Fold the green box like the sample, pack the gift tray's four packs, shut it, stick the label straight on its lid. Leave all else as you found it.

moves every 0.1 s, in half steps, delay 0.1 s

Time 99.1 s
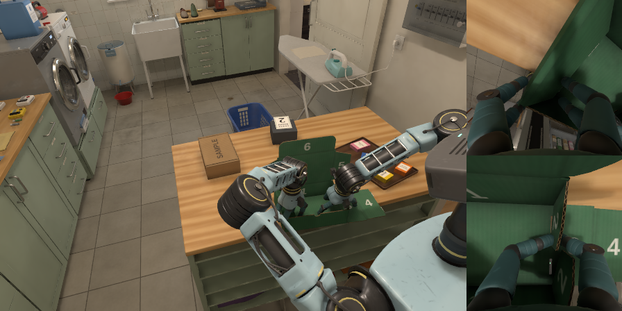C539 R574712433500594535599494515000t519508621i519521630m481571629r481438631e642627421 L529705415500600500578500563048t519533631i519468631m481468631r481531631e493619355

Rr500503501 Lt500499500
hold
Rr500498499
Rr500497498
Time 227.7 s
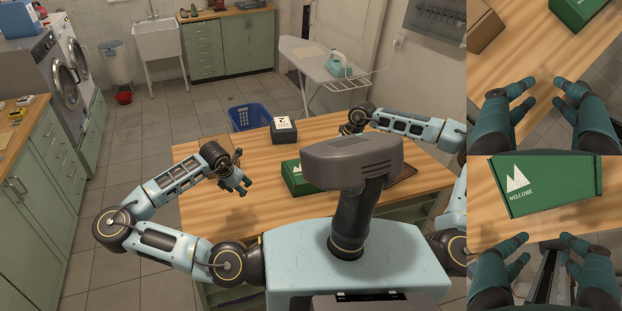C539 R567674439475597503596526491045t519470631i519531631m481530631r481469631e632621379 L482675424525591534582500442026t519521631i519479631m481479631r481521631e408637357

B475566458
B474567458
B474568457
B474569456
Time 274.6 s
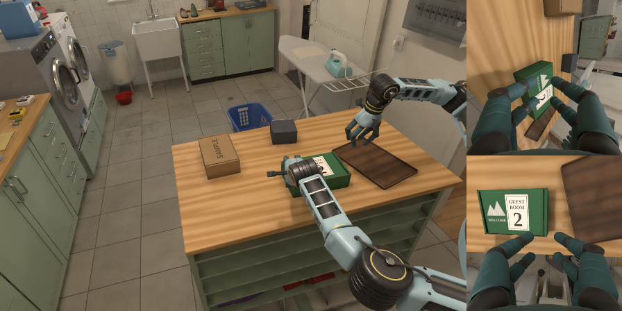C539 R597664467484598511597514521029t519477631i519523631m481523631r481477631e679631471 L532670435499564577499423564019t519517631i519482631m481483631r481517631e555637319

done
